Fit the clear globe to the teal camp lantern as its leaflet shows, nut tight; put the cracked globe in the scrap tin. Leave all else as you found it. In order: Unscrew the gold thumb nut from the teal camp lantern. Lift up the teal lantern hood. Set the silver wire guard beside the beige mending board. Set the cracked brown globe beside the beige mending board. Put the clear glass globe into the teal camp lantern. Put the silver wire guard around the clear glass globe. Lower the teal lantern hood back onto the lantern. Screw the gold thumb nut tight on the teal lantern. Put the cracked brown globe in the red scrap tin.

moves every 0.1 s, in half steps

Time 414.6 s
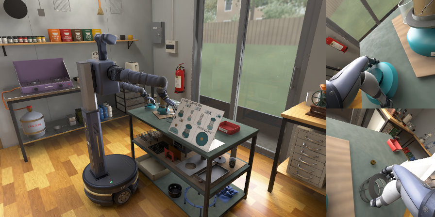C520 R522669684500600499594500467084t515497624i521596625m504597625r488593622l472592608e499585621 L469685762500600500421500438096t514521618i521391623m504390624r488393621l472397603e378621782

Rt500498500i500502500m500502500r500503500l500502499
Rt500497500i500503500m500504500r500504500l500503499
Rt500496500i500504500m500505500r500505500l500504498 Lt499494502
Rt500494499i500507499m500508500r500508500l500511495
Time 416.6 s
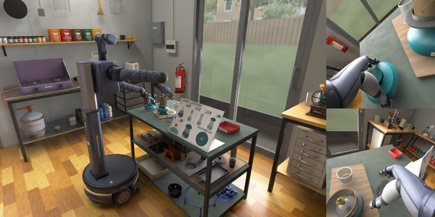C520 R511638705515593535593499463092t515493624i521601625m504601625r487601622l472600604e500577622 L469685762500600500422500438096t515521618i521391623m504390624r488393621l472397603e378621782

R452472583546504483500
R457474577544504485500e501526554
R467480557532502489500l500501500e497528544
R477488536520500492500e496534522
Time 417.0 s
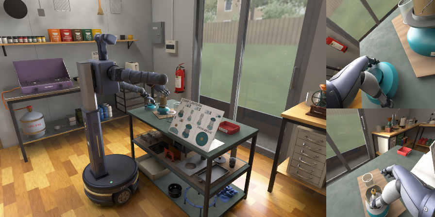C520 R503632722526575560592500460092t515493624i521601625m504601625r487601622l473599605e500583633 L469685762500600500422500438096t515521618i521391623m504390624r488393621l472397603e378621782

R490494516510500496500e496526508
R498498502504500498500e498508502
hold
hold
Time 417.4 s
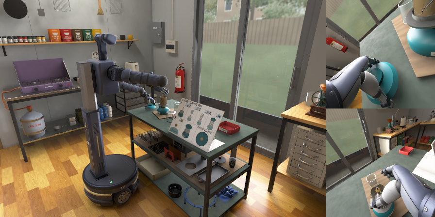C520 R501631724528572564592500460092t515493624i521601625m504601625r487601622l473599605e500586634 L469685762500600500421500438096t515521619i521391623m504390624r488393621l472397603e378621782

R500510502
R502522506e494526502
R506540512e488550502
R508552516e482566504
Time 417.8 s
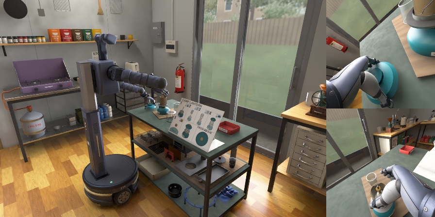C520 R502636725528572564592500460092t515493624i521601625m504601625r487601622l473599605e498592634 L469685762500600500422500438096t515521619i521391623m504390624r488393621l472397603e378621782

R506554514e480564504
R506548512e482550502
R504536510e486536502
R502524506e490526502
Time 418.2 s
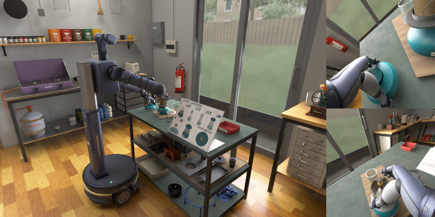C520 R503646728528572564592500460092t515493624i521601625m504601625r487601622l473599605e495603634 L469685762500600500422500438096t515521619i521391623m504390624r488393621l472397603e378621782

R500512502e494514500
hold
hold
Rt500505500i500496500m500496500r500496500l499496502
Rt500506500i500495500m500495500r500495500l499495502
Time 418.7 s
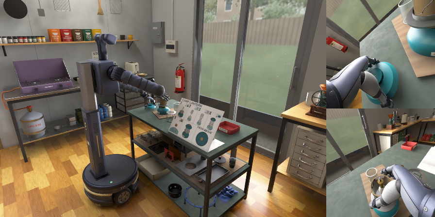C520 R503648729528572564592500460090t515494624i521600625m504600625r487600622l473598606e494605634 L469685762500600500422500438096t515521619i521391623m504390624r488393621l472397603e378621782

Rt500506500i500495500m500495500
Rt500505500i500495500m500495500r500495500l500497501
Rt500506500i500495500m500495500r500495500l500493502
Rt500506500i500495500m500495500r500495500l501489502
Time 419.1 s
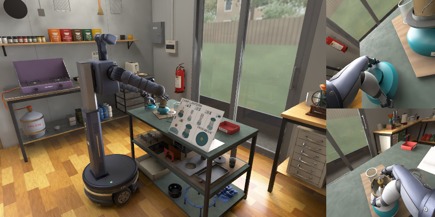C520 R503648729528572564592500460076t515502624i521592625m504593625r488593622l472592608e494605634 L469685762500600500421500438096t515521619i521391623m504390624r488393621l472397603e378621782

Rt500505500i500495500m500495500r500495500
Rt500505500i500495500m500495500r500495500l500495500
Rt500505500i500495500m500495500r500495500l500496500 Lt498494502m500505501
Rt499500500i500495500m499500500r500495500l500496500
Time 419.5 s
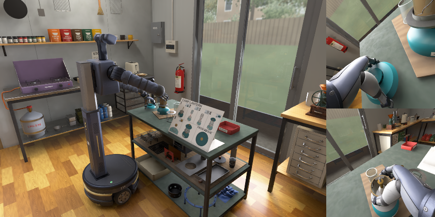C520 R503648729528572564592500460066t515506624i521586625m504588625r488587622l473581609e494605634 L469685762500600500421500438096t515521619i521391623m504390624r488393621l472397603e378621782

R500500500t500501500i500499500r500495500l500498500
Rt500506500i500499500m500499500r500499500l500504500
Rt500512500i500497500m500497500
Rt500514500i500495500r500498500
Ri500494500m500497500
Ri500493500m500495500
Rl500499500
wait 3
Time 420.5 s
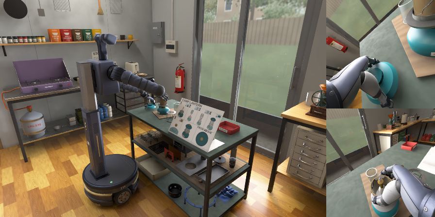C520 R504648729528572564592500460064t515508624i521585625m504588626r487586622l473583609e494605634 L469685762500600500421500438096t515521619i521391623m504390624r488393621l472397603e378621782

Re494514494
Re480542490
Re468560485
Re462564487
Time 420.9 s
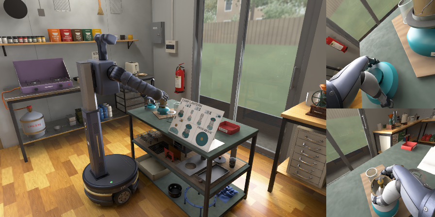C520 R504648729528572563592500460064t515507624i521585625m504588626r487586622l473583609e490612632 L469685762500600500421500438096t515521619i521391623m504390624r488393621l472397603e378622782

Re458562489
Re454562493
Re450560497 Lt497494501i499502500m502506500
Re446560499
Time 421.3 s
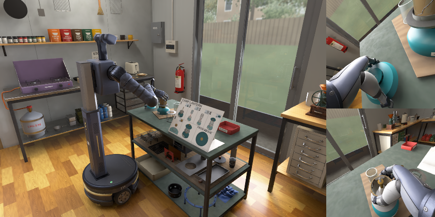C520 R504648729528572563592500460064t515507625i521585625m504588626r487586622l473583609e480626630 L469685762500600500422500438096t515521618i521391623m504390624r488393621l472397603e378621782

Re442558503
Re440556507
Re436552513
Re430550517
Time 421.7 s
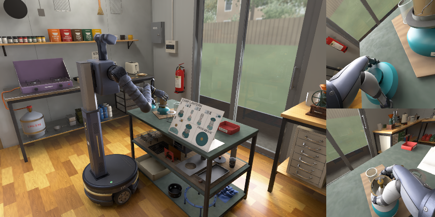C520 R504648729527572563592500460064t515507625i521585625m504588626r487586622l473583609e467638632 L469685762500600500421500438096t514521618i521391623m504390623r488393621l472397603e378622782

Re426546521
Re424542525
R500490500e448526523 Lt499494502i499502500m500505501
R500474500
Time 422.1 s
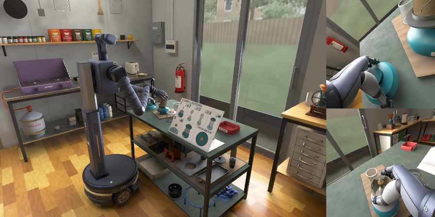C520 R504646729528572564592500460064t515507625i521585625m504588626r487586622l473583609e453646636 L469685762500600500422500438096t514521618i521391623m504390623r488393621l472397603e378622782

R500446500
R500418500
R498400502e535478547
R498394500e551464547
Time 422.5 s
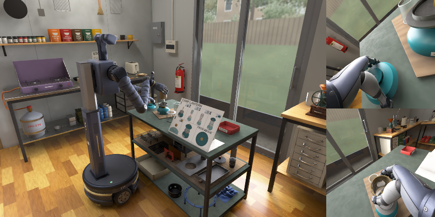C520 R503628729528572564592500460063t515507625i521585625m504588626r487586622l473583609e457644643 L469685762500600500421500438096t514521618i521391623m504390623r488393621l472397603e378622782

R498394492e551460545
R496400480e543462541
R489440456500508500500 Lt500493502m501505501r500504501
R483492430500520500500e484514482
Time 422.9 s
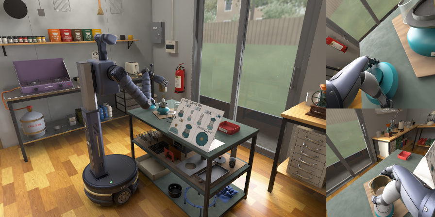C520 R502612722531572562590500456063t515507625i521585625m504588626r487586622l473583609e465637650 L469685762500600500421500438096t515521618i521391623m504390624r487393621l472397603e378622782

R480536418500524500500e453538453
R482562418500522500500e427552439
R483574422500520500500e405554434
R481574424500518500500e405544426
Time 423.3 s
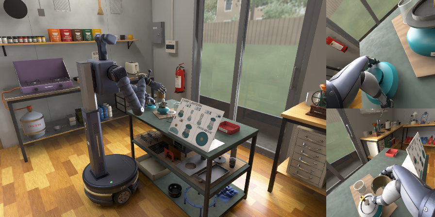C520 R499625704540572557582500442063t515507625i521585625m504588626r487586622l473583609e451647638 L469685762500600500421500438096t516521618i521391623m504390624r487394622l472397603e378622782

R481572424500518500500e401532426
R481572424498520500500e403522424
R481572424498520500500 Lt497494502r501504501
R483572424500518500500
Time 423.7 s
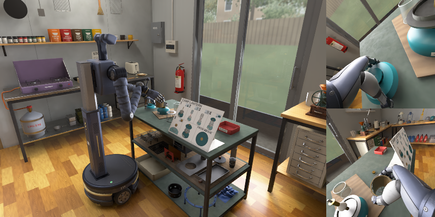C520 R495641687548572550573500431063t515507625i521585625m503588626r487586622l473583609e431652620 L469685762500600500422500438096t515521618i521391623m504390624r487394622l472397603e378621782

R485574430500516500500
R487574440500516500500e447484427
R491564462500512500500
R494546484
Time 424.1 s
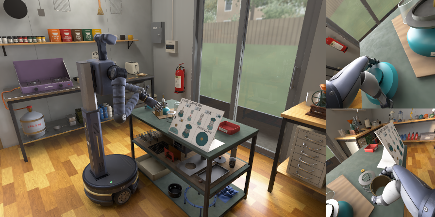C520 R493656676552572546566500425063t515507625i521585625m503588626r487586622l473583609e419649605 L469685762500600500421500438096t515521618i521391623m504390624r488394621l472397603e378622782

R498526496
R500510498498500500500
R500500500
Rt499512499i499494500m501496499r501497500
hold
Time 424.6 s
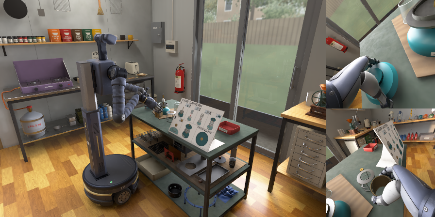C520 R493658675552572545566500425063t515507624i521585626m504588626r487586622l473583609e418648604 L469685762500600500422500438096t515521618i521391623m504390624r488394621l472397603e378621782

hold
R500508500
R500520500
R498536500
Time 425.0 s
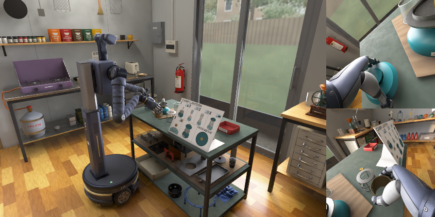C520 R493660676552572545566500425063t515507624i521585626m504588625r488586622l473583609e417648603 L469685762500600500422500438096t515521618i521391623m504390624r488394621l472397603e378621782

R498550498e494494486
R498548498
R500538500
R500528500
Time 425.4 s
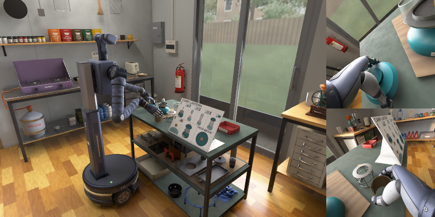C520 R493670675552572545566500425063t515507624i521585626m504588625r488586622l473583609e416648601 L469685762500600500421500438096t515521618i521391623m504390624r488394621l472397603e378621782

R498520500
R498510500
R500504500t500510500i499496500m500497500r501498500
Rt500503500i500499500m500499500r500499500
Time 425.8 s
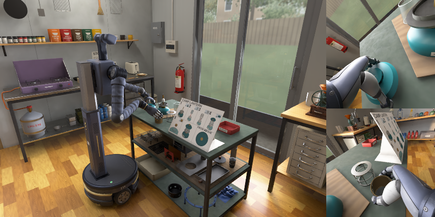C520 R493673676552572546566500425064t515507624i521585626m504588625r488586622l473583609e415647601 L469685762500600500422500438096t515521618i521391623m504390624r488394621l472397603e378621782

Rt500499500i500501500m500501500r500501500l500501500
Rt500498500i500502500m500502500r500502500l500503500
Rt500497500i500503500m500504500r500504500l500502500
Rt500496500i500504500m500505500r500505500l500505500
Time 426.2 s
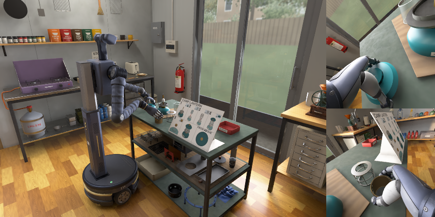C520 R493673676552572545566500425068t515505624i521587626m504590625r488588622l473585609e415648601 L469685762500600500422500438096t515521618i521391623m504390624r488394621l472397603e378621782

Rt500490500i500511500m500510500r500511500l500510497
Rm500507500 Lt499493502m502505501
Rl500508496
hold
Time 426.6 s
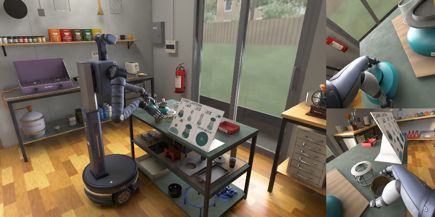C520 R493673676552572545566500425087t515495624i521597626m504598625r488599622l473592608e415648601 L469685762500600500421500438096t515521618i521391623m504390624r488394621l472397603e378621782

hold
hold
hold
hold
R496484496
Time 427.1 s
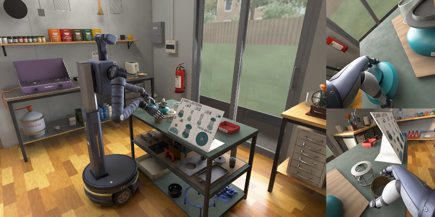C520 R493673675552572545566500425088t515495624i521598626m504598625r488599622l473595607e415648601 L469685762500600500421500438096t515521618i521391623m504390624r488394621l472397603e378621782

R492466492
R486440488e502496490
R486420490500498500500t500499500i500503500m500502500r500502500l499505498e510498494
R508426512502494500500e528508517
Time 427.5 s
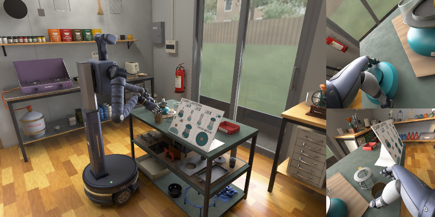C520 R490661673552572546566500425089t515495624i521599626m504599625r488599622l473596607e415647600 L469685762500600500421500438096t515521618i521391623m504390624r488394621l472397603e378621782

R537446541502490500500t500499500e549516541
R559474563500486500500l500502499e565516553
R569494575500482498500e571512553
R573500577502480498500e569508551
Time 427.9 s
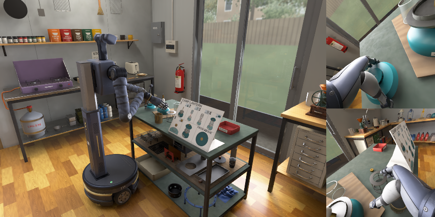C520 R503654688546572552575500434092t515493624i521601626m504600625r488601622l472600605e428650610 L469685762500600500421500438096t515521618i521391623m504390624r488393621l472397603e378621782

R573500577502480500500e567502551
R571502579502480500500e565496551
R568502581502480498500e563492551
R566502583502480498500e561488553
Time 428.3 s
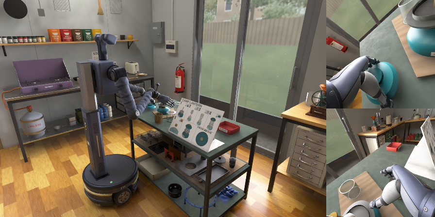C520 R519654706538571559584500446092t515493624i521601626m504600625r488601622l472600605e443650622 L469685762500600500422500438096t515521618i521391623m504390624r488393621l472397603e378622782

R566502585502478500500e559482553
R564504587502472500500e561476545
R560504587502464498500e565472533
R556504583504462498500e563468531
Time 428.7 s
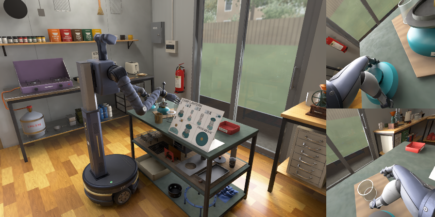C520 R532655726524570568594500466092t515493624i521601626m504600625r488601622l472600605e457644633 L469685762500600500421500438096t515521618i521391623m504390624r488393621l472397603e378622782

R553504579504464498500e557464533
R539502559502472498500
R523502536502482498500
R510502516
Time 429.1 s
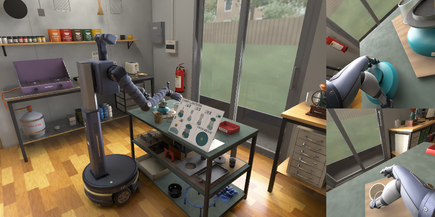C520 R539655737512569572599500483092t515493624i521601626m504600625r488601622l472600605e467638639 L469685762500600500422500438096t515521618i521391623m504390624r488393621l472397603e378621782

Lt498493502m500506501r502504501
hold
hold
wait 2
R500508504
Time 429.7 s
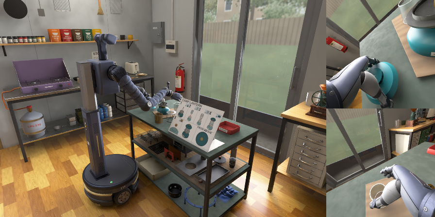C520 R539655738512568572599500484092t515493624i521601626m504600625r488601622l472600605e467638639 L469685762500600500421500438096t515521618i521391623m504390624r488393621l472397603e378621782

R500520508
R500538512
R502552516
R502554518
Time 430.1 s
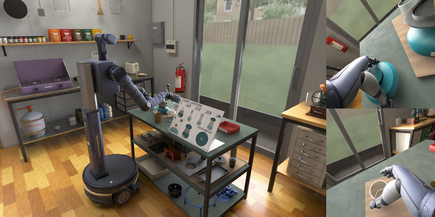C520 R539663740512568572599500484092t515493624i521601626m504600625r488601622l472600605e465639642 L469685762500600500421500438096t515521618i521391623m504390624r488393621l472397603e378621782

R502546516500500500500
R500534512
R500522506
R500512504
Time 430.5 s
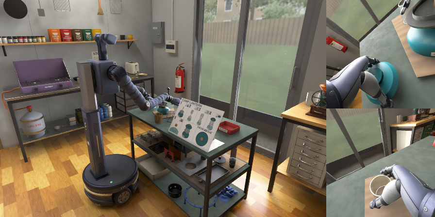C520 R539671743512568572599500484092t515493624i521601626m504600625r488601622l472600605e463640646 L469685762500600500421500438096t515521618i521391623m504390624r488393621l472397603e378621782

hold
hold
R500498498t500505500i500496500m500496500r500496500l500497502
Rt500506500m500495500l500496502
Rt500506500i500496500m500495500r500496500
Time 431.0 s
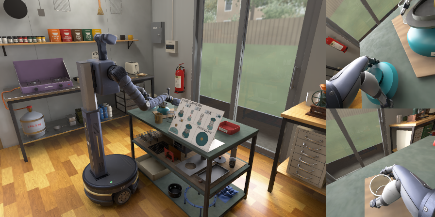C520 R539672743512568572599500484084t515497624i521597626m504597625r488598622l472598606e463640646 L469685762500600500421500438096t515521618i521391623m504390624r488393621l472397603e378621782

Rt500505500i500497500m500495500r500496500l500498501
Rt500506500i500496500m500495500r500496500l500496502
Rt500506500m500495500r500496500
Rt500506500i500497500m500495500r500495500l500496502
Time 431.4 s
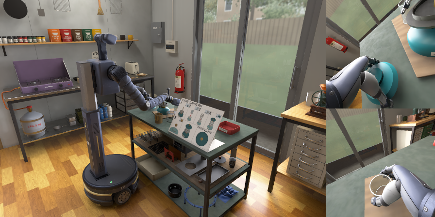C520 R539672743512568572599500484074t515503624i521593626m504592625r488594622l472594607e463640646 L469685762500600500422500438096t515521618i521391623m504390624r488393621l472397603e378621782

Rt500505500i500497500m500495500r500495500l500496501
Rt500505500i500497500m500495500r500495500l500496501
Rt500499500i500497500m501500500r500495500l500495500
Rt500499500i500497500r500495500l500499499
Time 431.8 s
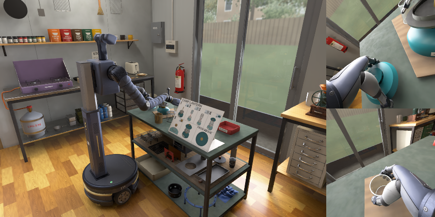C520 R539672743512568572599500484067t515506624i521589626m504589625r488587622l473585610e463640646 L469685762500600500422500438096t515521618i521391623m504390624r488393621l472397603e378621782

Ri500497500r499500500l499501499
Ri500496500m499500500r500501500l499503498
Rm499500500l499503498
Ri500496500l499503498 Lt498492503m502505501r500504501
Rt500505500i500499500m500499500l499502498
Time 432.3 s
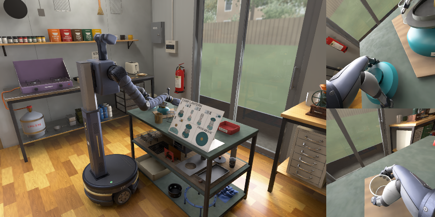C520 R539672743512568572599500484067t515505624i521586626m504589625r488587622l473583611e463640646 L469685762500600500421500438096t515521619i521391623m504390624r488393621l472397603e378621782

Rt500510500i500498500m500498500r500499500
Rt500514500i500496500m500497500
Ri500495500
Rt500512500i500493500m500495500r500498500l500499500
Rl500499500
hold
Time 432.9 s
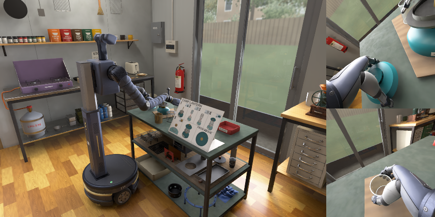C520 R539672743512568572599500484064t515508624i521586626m504588626r488587622l472584609e463640646 L469685762500600500421500438096t515520619i521390623m504389624r488393621l472397603e378621782

Rm500495499 Lt498494501i498504501m501507501r501504501
hold
hold
hold
